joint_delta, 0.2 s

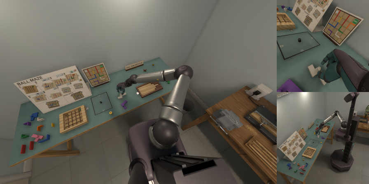R joints 37 81 66 102 104 -24 -164, 510 205 44, -22 22 -95, 71 71 0, 14, tips 15 26 124, 15 67 125, 6 43 74, -10 40 66, -21 39 60. Torso joints 717. Base. Camera 11 138 790, 53 -11 -84, -21 -98 0

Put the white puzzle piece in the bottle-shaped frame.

R486504473501466528533499t500500500i500500500m500500500r500501500l500500500 T502
